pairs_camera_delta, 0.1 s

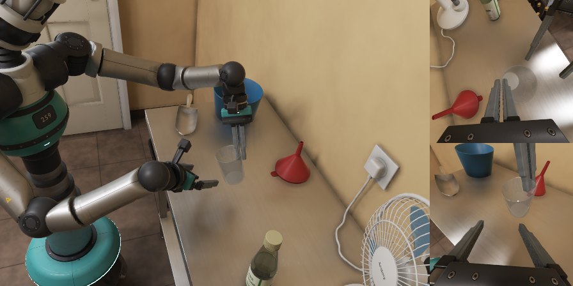R -36 91 956, 43 7 90, 79 46 -42, 80. L 74 35 962, 12 96 26, -99 10 9, 5. Camera 1634, 8 -74 -66

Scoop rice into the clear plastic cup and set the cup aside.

R: position x=+10 y=-15 z=+21 rotation rx=-0.6 ry=-1.7 rz=-0.4 | L: position x=-6 y=-17 z=+29 rotation rx=+1.2 ry=-8.1 rz=+5.4 grip=-5
